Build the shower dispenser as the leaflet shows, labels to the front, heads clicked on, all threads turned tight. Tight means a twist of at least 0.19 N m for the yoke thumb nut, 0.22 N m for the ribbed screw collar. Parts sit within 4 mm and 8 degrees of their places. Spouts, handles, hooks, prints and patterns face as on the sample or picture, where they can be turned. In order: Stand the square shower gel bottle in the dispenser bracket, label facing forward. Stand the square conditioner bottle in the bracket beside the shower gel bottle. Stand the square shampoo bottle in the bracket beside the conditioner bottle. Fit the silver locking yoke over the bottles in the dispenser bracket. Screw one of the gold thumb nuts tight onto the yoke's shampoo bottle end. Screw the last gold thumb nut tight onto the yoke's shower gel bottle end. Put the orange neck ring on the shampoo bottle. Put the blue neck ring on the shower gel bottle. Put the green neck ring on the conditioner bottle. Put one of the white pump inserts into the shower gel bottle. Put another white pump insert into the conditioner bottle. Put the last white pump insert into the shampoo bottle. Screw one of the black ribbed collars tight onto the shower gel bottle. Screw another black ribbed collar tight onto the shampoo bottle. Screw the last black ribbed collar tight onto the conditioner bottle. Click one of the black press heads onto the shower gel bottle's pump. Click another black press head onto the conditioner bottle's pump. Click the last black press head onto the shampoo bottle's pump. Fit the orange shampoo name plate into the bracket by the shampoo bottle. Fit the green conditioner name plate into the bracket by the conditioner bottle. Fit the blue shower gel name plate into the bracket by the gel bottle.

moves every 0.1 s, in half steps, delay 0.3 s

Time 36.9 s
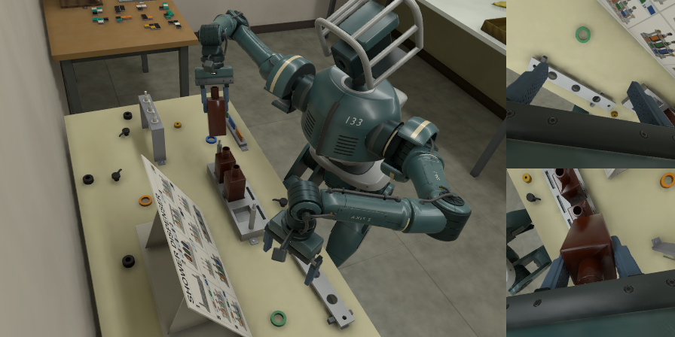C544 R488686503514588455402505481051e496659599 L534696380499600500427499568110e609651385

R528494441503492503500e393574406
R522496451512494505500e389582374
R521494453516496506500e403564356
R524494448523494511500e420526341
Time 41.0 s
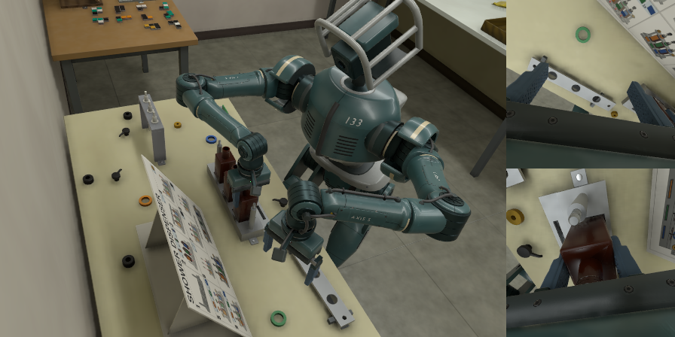C544 R514725450500600502409501459051e467670509 L534696380499600500427499568110e609651385

R500504500
hold
hold
R500500500
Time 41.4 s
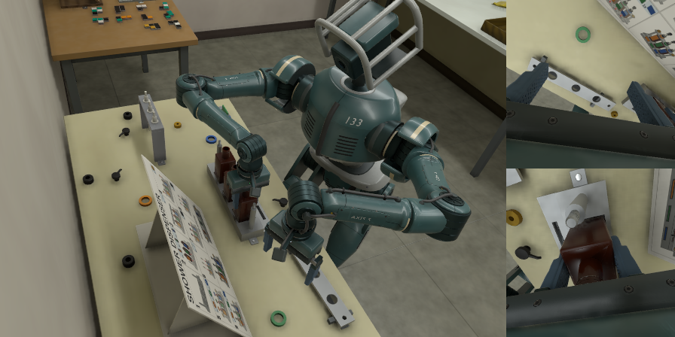C544 R513726451500600502409501459051e467671509 L534697380499600500427499568110e609651385

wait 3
R500500500500500500511 L500500500500500500460
L500500500500500500460
L500500500500500500460
hold
hold
L500500500500500500464
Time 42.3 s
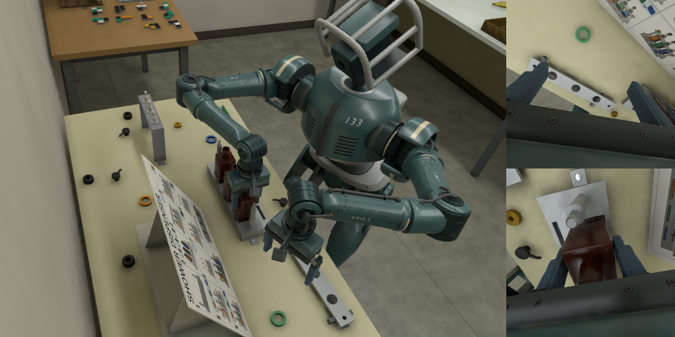C544 R513726451500600502409501459062e467671509 L534696380499600500427499568110e609651385

hold
hold
hold
hold
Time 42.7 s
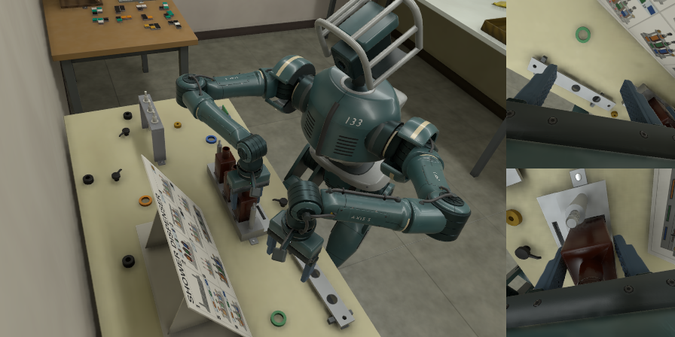C544 R513726451500600502409501459062e467671509 L534696380499600500427499568075e609651385

R500498500 L500502502
R500484500 L508508506500498500500
R502464500 L516516512500494500500
R502438500 L523524519500482500500
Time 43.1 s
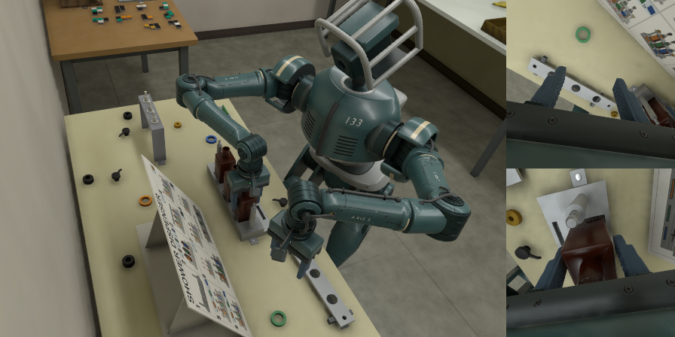C544 R513726451500600502409501459062e467671509 L534697381499600500427499568066e609651385

R497420503500498500500 L529532524500468500500
R478422518500496500500 L531536525500458500500
R458436536500492500500 L532538527500452500500
R437456551500484500500 L532540529500450500500
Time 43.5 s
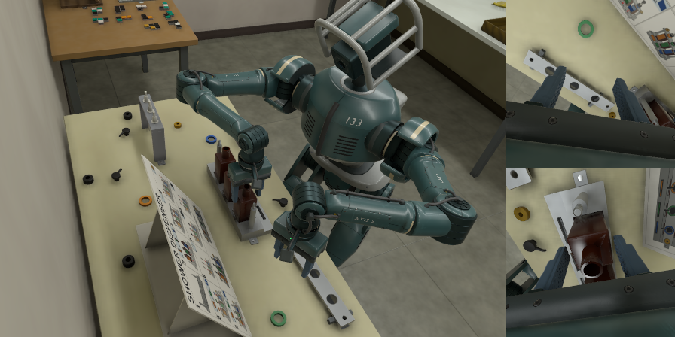C544 R513712451500600501409500459062e468665509 L540702385499600500416499554066e614653384

R426472558500476500500 L534538528500450500500e530508496
R423478561502472500500 L534538528502450500500e531504498
R421480564502472500500 L534538528502448500500
R421482564500470500500 L534538528500448500500
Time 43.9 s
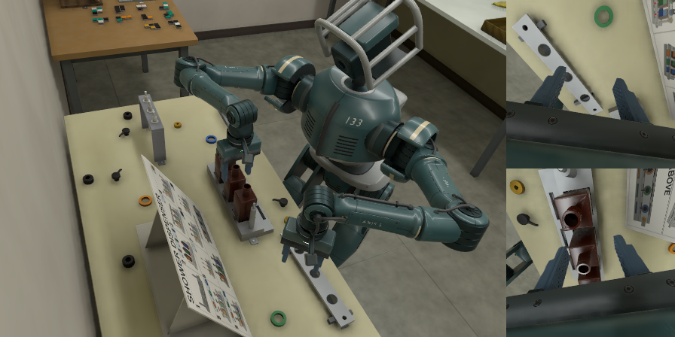C544 R501703460500600501414500449062e464662524 L546710390499600500403499525066e621656383

R421482564500470500500 L535540530500448500500
R423482563500470500500e506504581 L534538528500450500500
R423484563500470500500 L532538527500452498500
R421482564500470502500 L529534525500460498500
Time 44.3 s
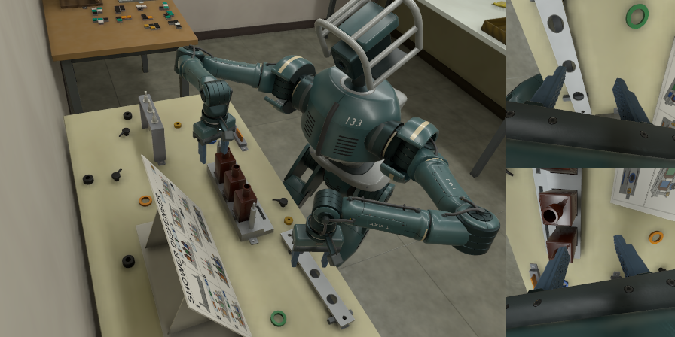C544 R484699474500600501427501431062e463664543 L553718397499600500401499486066e628658382

R419482564500470502500 L526530522500472500500
R423482561500470500500 L519522516500484500500
R425484561500472500500 L513514511
R432486555500478500500 L508508506502498500500
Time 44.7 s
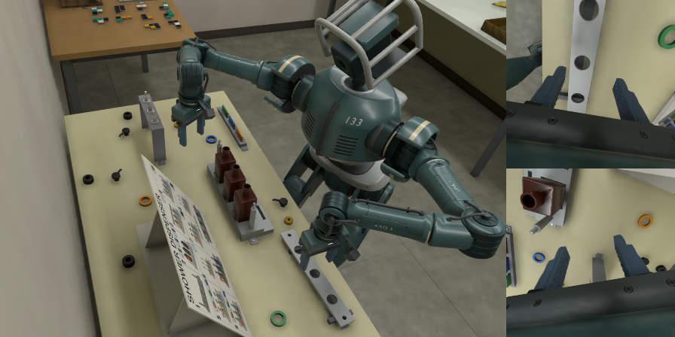C544 R465695489500600501446500416062e466666558 L561726403500600500410500457066e632661382

R444488547500484502500
R456490536500490502500 L500500500500500500500
R469494524
R484496510
